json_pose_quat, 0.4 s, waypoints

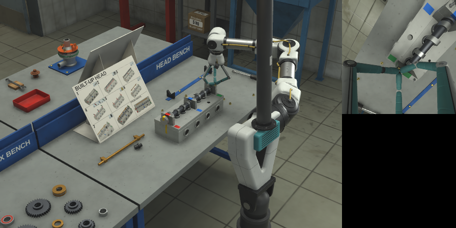R 601 -476 120, 0 0 -100, 98 20 0, 4, tips 0 -7 164, 7 5 167, -8 5 167. Base. Camera -750 1268 1388, 58 -61 -54, -73 -69 -2
{"arm": {"position": [0.601, -0.476, 0.120], "rotation": [0.000, 0.632, 0.775, 0.000], "gripper": 0.004, "thumb": [0.000, -0.007, 0.164], "index": [0.007, 0.005, 0.167], "middle": [-0.008, 0.005, 0.167]}, "base": [0.000, 0.000, 0.000]}

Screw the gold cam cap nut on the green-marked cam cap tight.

{"arm": {"rotation": [-0.001, 0.946, 0.325, -0.001], "gripper": 0.000, "thumb": [0.000, -0.001, 0.161], "index": [-0.003, -0.001, 0.161], "middle": [0.002, -0.002, 0.161]}}
